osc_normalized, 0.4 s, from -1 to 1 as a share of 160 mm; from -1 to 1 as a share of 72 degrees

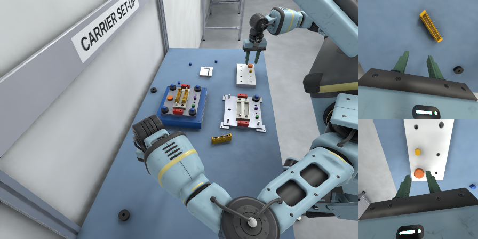R 499 -329 59, 0 0 -100, 83 55 0, 39. L 492 487 71, 1 -1 -100, -96 -27 0, 48. Base. Camera 195 707 670, 46 -53 -71, -81 -58 -9

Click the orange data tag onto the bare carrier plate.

[0.000, 0.000, 0.000, 0.000, 0.000, 0.000, 0.29, 0.118, 0.578, -0.055, 0.002, 0.005, -0.014, 0.13, 0.000, 0.000, 0.000]
